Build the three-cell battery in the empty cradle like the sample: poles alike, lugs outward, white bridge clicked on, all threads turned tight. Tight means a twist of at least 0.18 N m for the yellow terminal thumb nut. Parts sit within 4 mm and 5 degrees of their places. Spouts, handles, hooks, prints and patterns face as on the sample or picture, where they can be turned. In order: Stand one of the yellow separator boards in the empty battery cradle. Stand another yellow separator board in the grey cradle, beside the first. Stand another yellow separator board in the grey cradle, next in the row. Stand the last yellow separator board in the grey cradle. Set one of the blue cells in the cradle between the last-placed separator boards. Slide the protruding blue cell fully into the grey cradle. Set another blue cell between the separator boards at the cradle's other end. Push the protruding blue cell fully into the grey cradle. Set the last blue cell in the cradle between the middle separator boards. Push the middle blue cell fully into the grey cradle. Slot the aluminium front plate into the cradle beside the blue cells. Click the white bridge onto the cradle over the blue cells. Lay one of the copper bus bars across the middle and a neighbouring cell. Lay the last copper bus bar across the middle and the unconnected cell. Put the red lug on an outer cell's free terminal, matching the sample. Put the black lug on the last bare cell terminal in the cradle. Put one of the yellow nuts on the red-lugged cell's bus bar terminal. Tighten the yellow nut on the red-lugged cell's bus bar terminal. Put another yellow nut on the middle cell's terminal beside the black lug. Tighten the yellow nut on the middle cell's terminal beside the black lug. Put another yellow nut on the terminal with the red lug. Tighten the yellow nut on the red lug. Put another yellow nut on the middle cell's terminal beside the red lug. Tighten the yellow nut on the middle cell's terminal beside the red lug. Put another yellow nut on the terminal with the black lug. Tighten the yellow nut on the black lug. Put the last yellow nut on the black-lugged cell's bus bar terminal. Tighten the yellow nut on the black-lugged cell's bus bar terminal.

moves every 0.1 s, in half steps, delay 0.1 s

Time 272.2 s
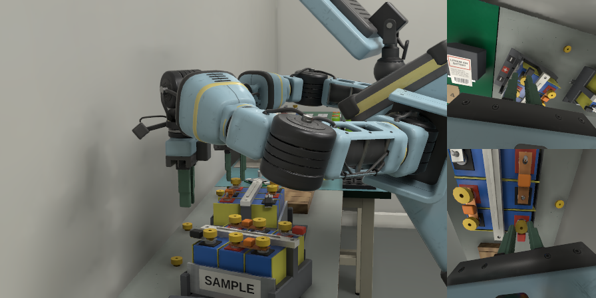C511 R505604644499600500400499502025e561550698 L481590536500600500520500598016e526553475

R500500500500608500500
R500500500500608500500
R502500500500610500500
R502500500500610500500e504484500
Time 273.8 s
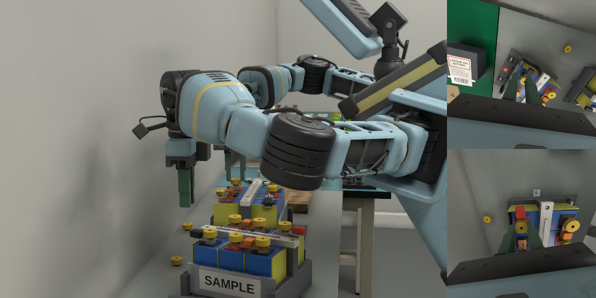C511 R505604644499600500599501489025e562540696 L481590536500600500520500598016e526553475

R502500500500548500500
R502500500500510498500
R502500500500474500510
R500500498500434500508
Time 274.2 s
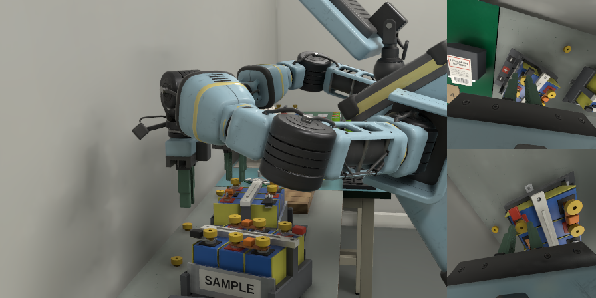C511 R505604644499600500593501464025e562538696 L481590536500600500520500598016e526553475

R500500498500406500500
R500500500500394500500
R500500502500390500500
R500500502500390500500e498510502
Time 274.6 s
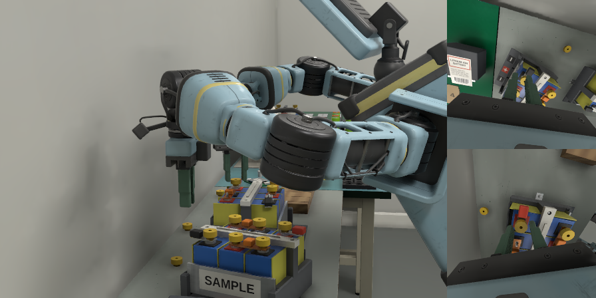C511 R505604644500600500595500531033e562541697 L481590536500600500520500598016e526553475

R500500500500390500500
R500500500500390500500
R500500500500392500500
R498500500500392500500
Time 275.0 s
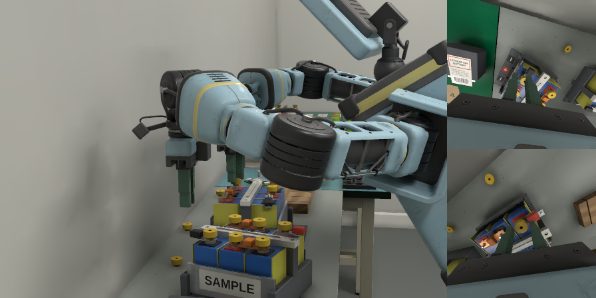C511 R505604644500600500542500591033e562544697 L481590536500600500520500598016e526553475

R500500500500392500500e498508500
R500500500500390500500
R500500500500390500500
R500500500500392500500
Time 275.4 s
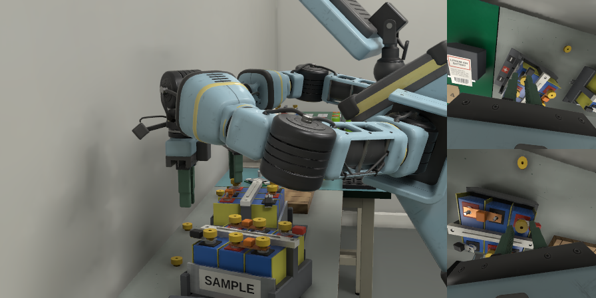C511 R505604644500600501464499593033e561546698 L481590536500600500520500598016e526553475

R500500500500392500500
R500500500500390500500e500502500
R500500500498390500500
R500500500498390500500
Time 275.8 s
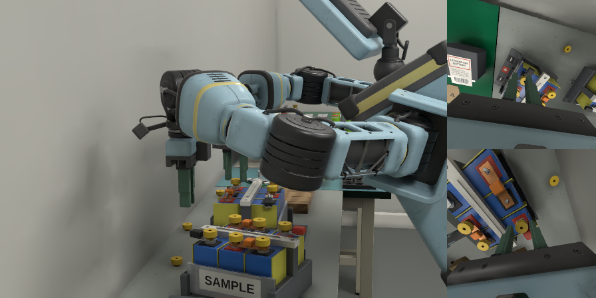C511 R505604644500600501408499539033e561548698 L481590536500600500520500598016e526553475

R500500500500392500500
R500500500500392500500
R500500500500396500500
R500500500500420500500
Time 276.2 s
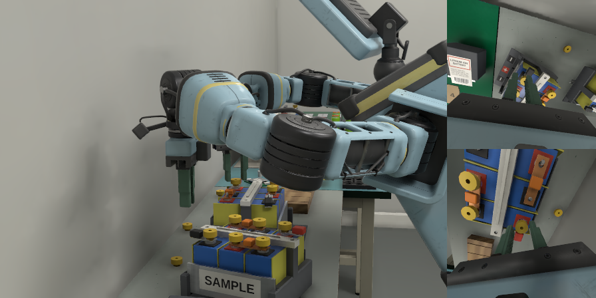C511 R505604644500600500408500460033e561551698 L481590536500600500520500598016e526553475

R500500500500450500500
R500500500500476500500
R500500500500492500500
hold
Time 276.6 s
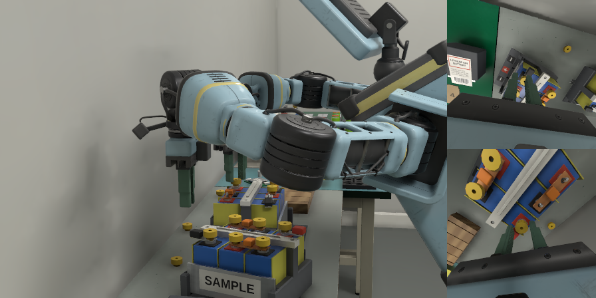C511 R505604644500600500426500433033e561552698 L481590536500600500520500598016e526553475

hold
R500500500500516500467e500488498
R500500500500536500500
R500500500500566500500
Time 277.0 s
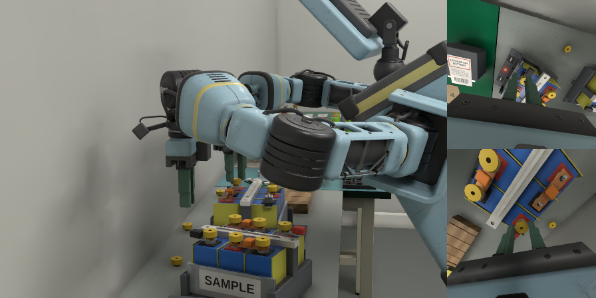C511 R505604644500600500421500439025e561551698 L481590536500600500520500598016e526553475

R500500500500594500500
R500500500500606500500
R500500500500610500500
R500500500500608500500
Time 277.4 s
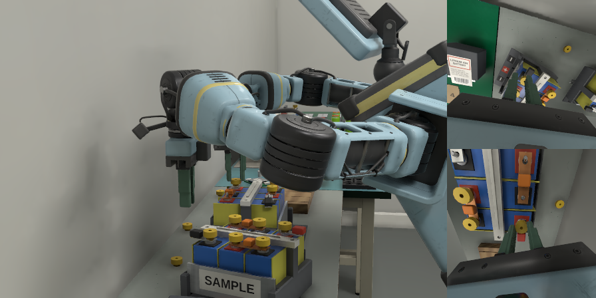C511 R505604644500600500400500502024e561550698 L481590536500600500520500598016e526553475

R500500500500608500500
R500500500500610500500e500486496
R500500500500610500500
R502500500500608500500
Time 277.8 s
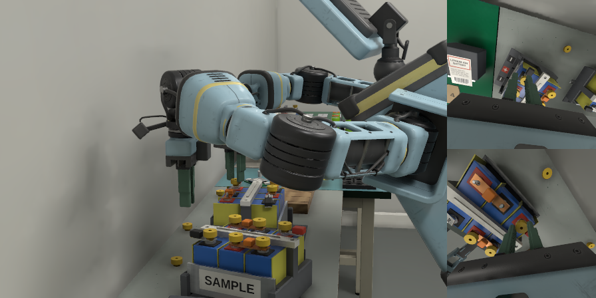C511 R505604644499600500433499574024e561548698 L481590536500600500520500598016e526553475

R502500500500610500500
R502500500500610500500
R502500500500610500500e502482496
R502500500500608500500
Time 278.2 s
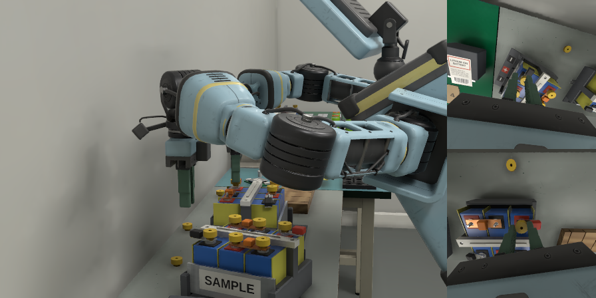C511 R505604644499600500507500600024e561546698 L481590536500600500520500598016e526553475

R502500500500608498500
R502500500500610498500
R502500500500610500500
R502500498500610500500
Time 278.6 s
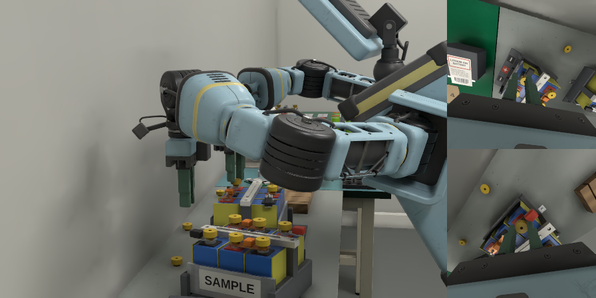C511 R505604644499600500577500564024e562543697 L481590536500600500520500598016e526553475

R502500498500608500500
R502500498500608500500e499482492
R502500498500604500500
R502500498500580500500
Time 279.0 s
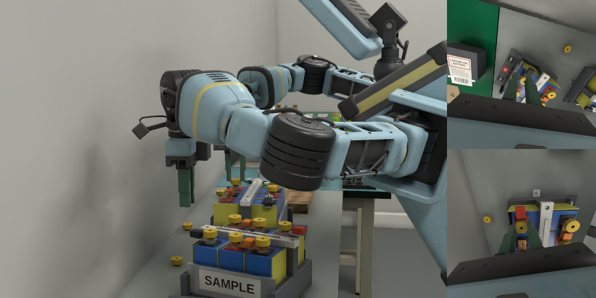C511 R505604644499600501599501489024e562540696 L481590536500600500520500598016e526553475

R502500498500552500500
R500500498500524500500
hold
hold
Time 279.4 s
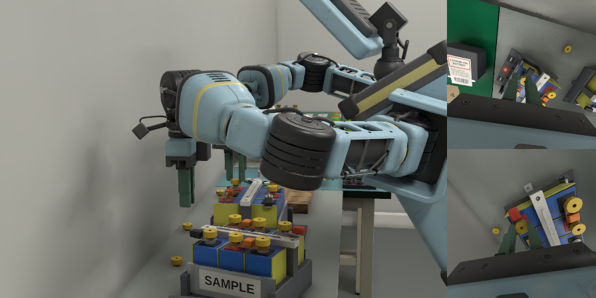C511 R505604644499600501591501458024e562538696 L481590536500600500520500598016e526553475

R500500498500484500500
R500500498500464500510
R500500498500432500509
R500500500500404500500
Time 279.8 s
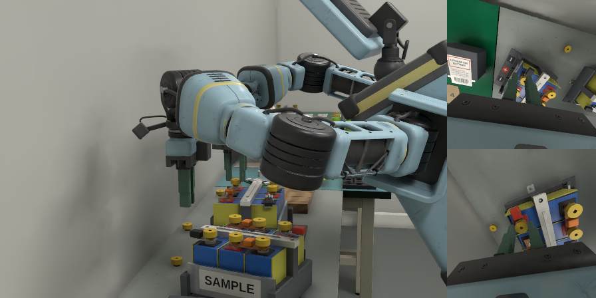C511 R505604644499600501597501474032e562539696 L481590536500600500520500598016e526553475

R500500502500392500500
R500500500500390500500e500510504
R500500500500388500500
R500498500500388500500
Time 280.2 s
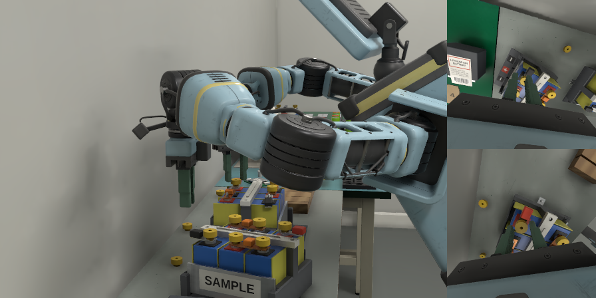C511 R505604644499600501586500551033e562542697 L481590536500600500520500598016e526553475

R500498500500390500500
R500500500500390500500
R500502500500390500500e498506500
R500500500500390500500
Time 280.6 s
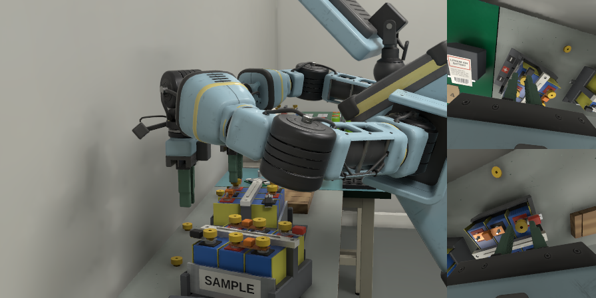C511 R505604644500600500522500598033e562545697 L481590536500600500520500598016e526553475

R500500500500390500500
R500502500500390500500
R498500500500390500500
R500500500500390500500
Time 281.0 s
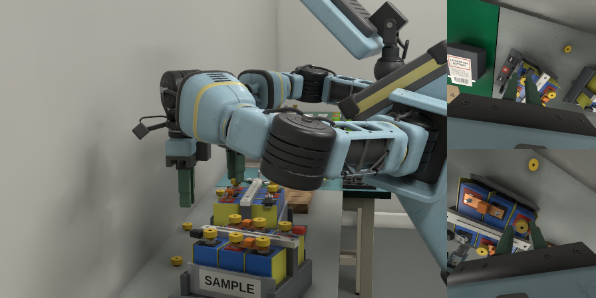C511 R505604644500600500444499583033e561547698 L481590536500600500520500598016e526553475

R500500500500390500500
R500500500500388500500e500504502
R500500500500390500500
R500498500500390500500
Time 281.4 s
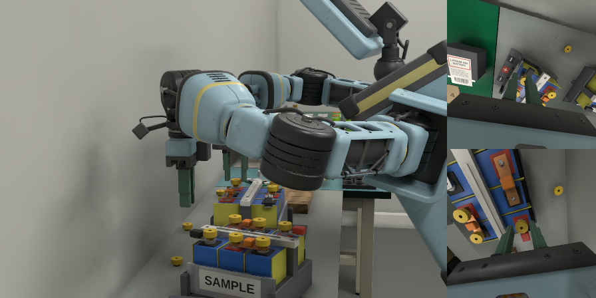C511 R505604644499600501401499516033e561549698 L481590536500600500520500598016e526553475

R500500500500390500500
R500500502500388500500
R500502500500388500500
R500500500500396500500e500498500
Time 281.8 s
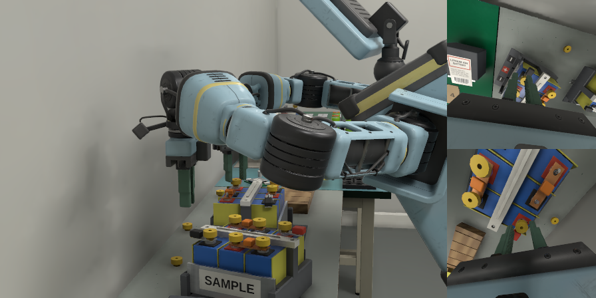C511 R505604644499600500421500439033e561551698 L481590536500600500520500598016e526553475

R500500500500420500500
R500498500500452500467
R500500500500490500500
R500500500500526500500
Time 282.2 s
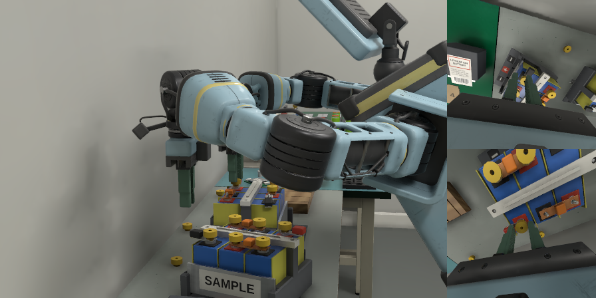C511 R505604644499600500460500408025e561552699 L481590536500600500520500598016e526553475

R500500500500566500500
R500500500500594500500
R500500500500606500500
R500500500500610500500
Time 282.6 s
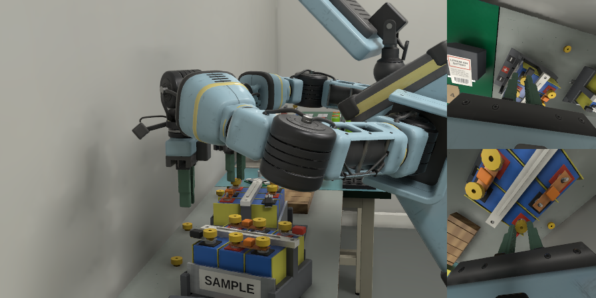C511 R505604644499600500419500441024e561551698 L481590536500600500520500598016e526553475

R500500500500610500500
R500500500500610500500e500486498
R500500500500608500500
R500500500500608500500
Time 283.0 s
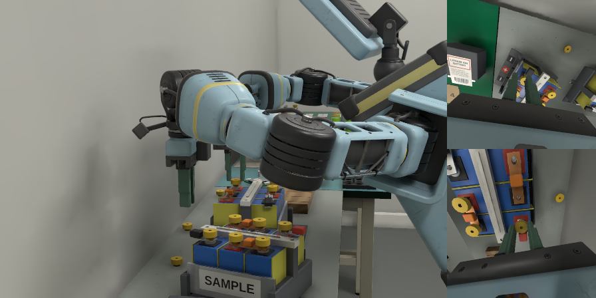C511 R505604644499600501402499518024e561550698 L481590536500600500520500598016e526553475

R500500500500610500500
R500500500500610500500
R500500500500610500500e502486498
R500500500500610500500
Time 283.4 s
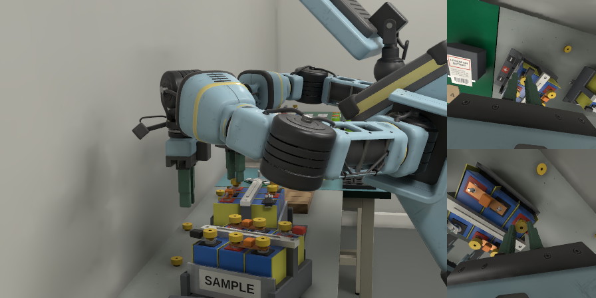C511 R505604644500600501445499583024e561548698 L481590536500600500520500598016e526553475

R502500500500608500500
R502500500500608500500
R502500500500610500500
R502500500500610500500
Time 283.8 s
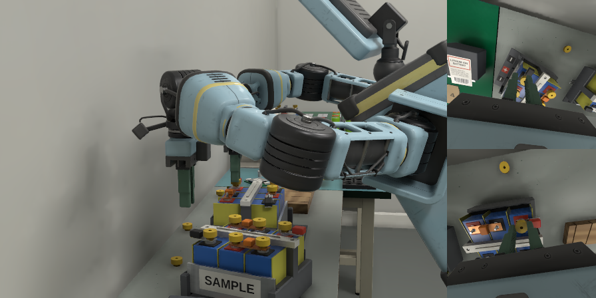C511 R505604644500600501522500598024e561546697 L481590536500600500520500598016e526553475

R502500500500608500500e502482496
R502500500500610500500
R500500500500612500500
R500500500500608500500
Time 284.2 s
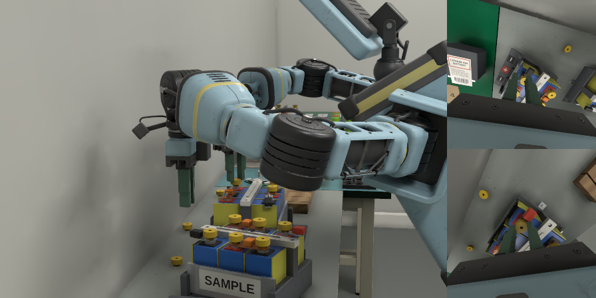C511 R505604644499600501585500553024e562543697 L481590536500600500520500598016e526553475

R500500500500584500500
R500500500500556500500
R500500500500528500500
hold
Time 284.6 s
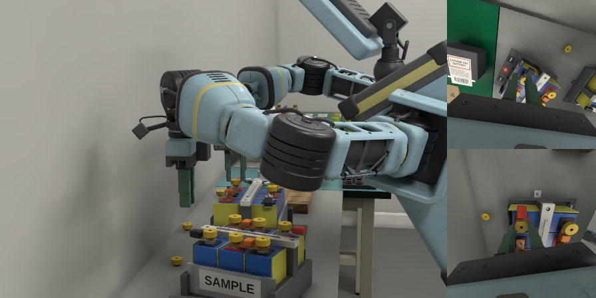C511 R505604644499600501600501504025e562541696 L481590536500600500520500598016e526553475

R500500502500504500500
hold
R500500502500506500500
R500500502500528500500
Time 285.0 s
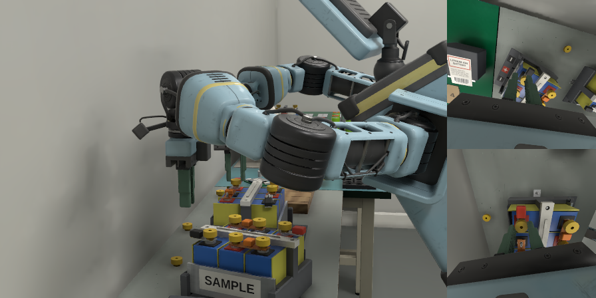C511 R505604644499600500600501502025e562541696 L481590536500600500520500598016e526553475

R500500500500546500500
R502500500500536500500
hold
hold
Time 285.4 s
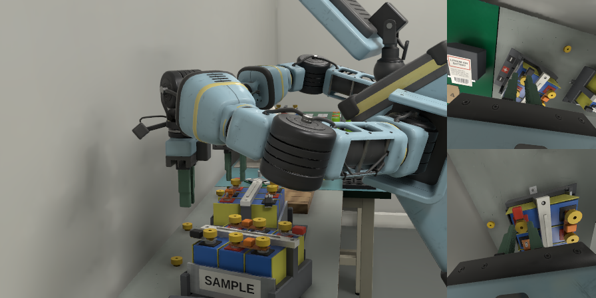C511 R505604644499600501598501479025e562540696 L481590536500600500520500598016e526553475

hold
R500500500500524500500
R500500500500546500500
R500500498500536500500e502488496
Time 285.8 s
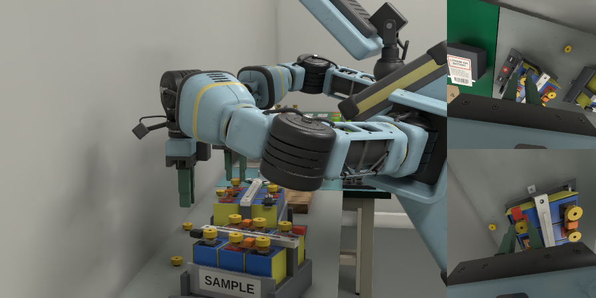C511 R505604644499600500595501467024e562540696 L481590536500600500520500598016e526553475

hold
hold
R502500500500504500510
R502500500500504500509
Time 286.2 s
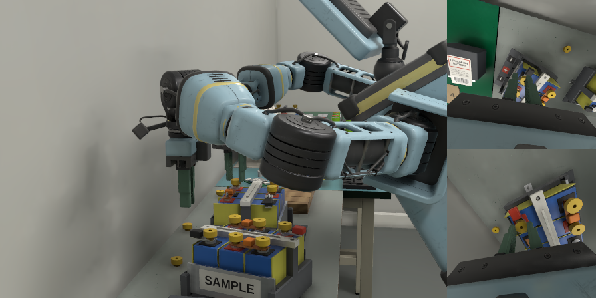C511 R505604644499600501591501459024e562538696 L481590536500600500520500598016e526553475

R500500500
hold
hold
hold
R500492500
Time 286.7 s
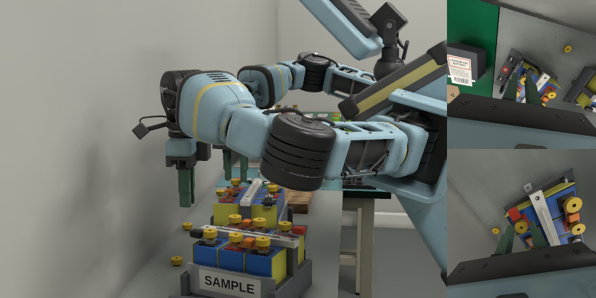C511 R505604644499600501590501457033e562538696 L481590536500600500520500598016e526553475

R500484500
R500482500
R500484500500498498500
R500490500500484500500
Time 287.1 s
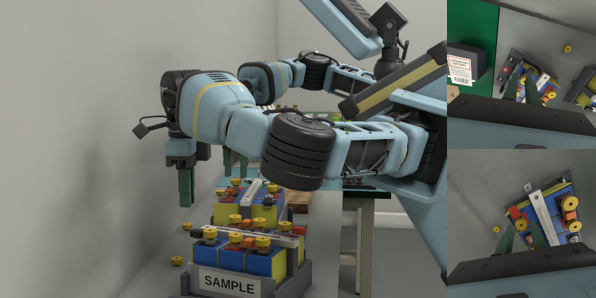C511 R505601644499600501591501458033e563537696 L481590536500600500520500598016e526553475

R500496500500466500509
R500500502500436500500
R500502500500410500500
R500502500500396500500
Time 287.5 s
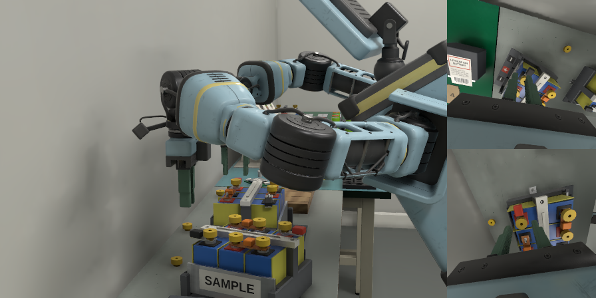C511 R505600644500600500600500491042e563538696 L481590536500600500520500598016e526553475

R500500500500394500500
R500500500500394500500
R500500500500394500500e498506500
R500500500500396500500
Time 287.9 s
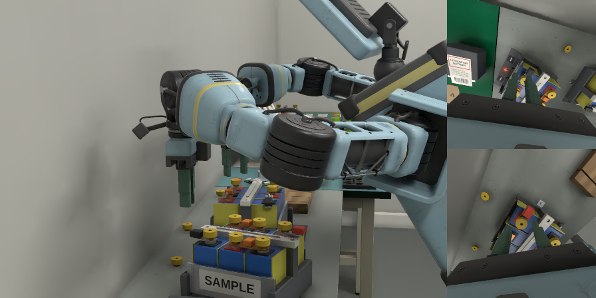C511 R505600644500600500577500564042e562542697 L481590536500600500520500598016e526553475

R500500500500394500500
R500500500500394500500
R500500500500394500500
R500500500500394500500
